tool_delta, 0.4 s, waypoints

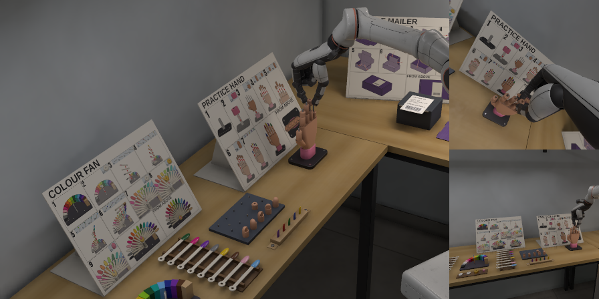R 202 992 1936, 0 100 0, -83 0 56, 4, tips 22 47 176, 22 82 178, 9 62 95, -14 59 84, -30 57 76. Base. Camera 1200, -3 51 86, 100 6 0

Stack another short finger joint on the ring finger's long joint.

R499500520500499501496t500503499i500496499m500501499r500500499l500501499
